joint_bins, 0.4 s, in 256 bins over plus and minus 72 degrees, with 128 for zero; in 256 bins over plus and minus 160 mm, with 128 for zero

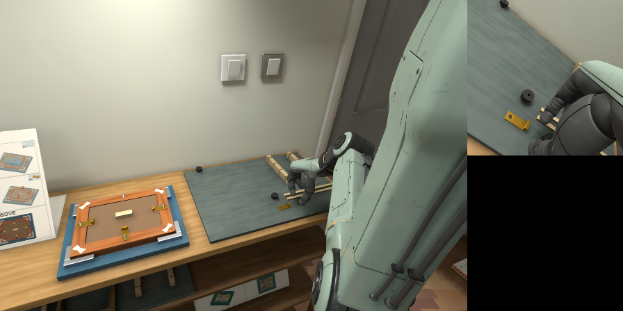R joints 52 -6 109 25 -75 -43, 411 -263 72, 0 0 -100, 99 -16 0, 14, tips 20 33 148, 20 79 150, 8 52 90, -13 48 80. Torso joints 815. Base. Camera 6 258 588, 71 -48 -52, -53 -85 5

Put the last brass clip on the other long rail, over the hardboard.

123 129 120 126 136 130 30 128 128 128 128 128 128 128 128 128 128 128 128 128 128 128 128
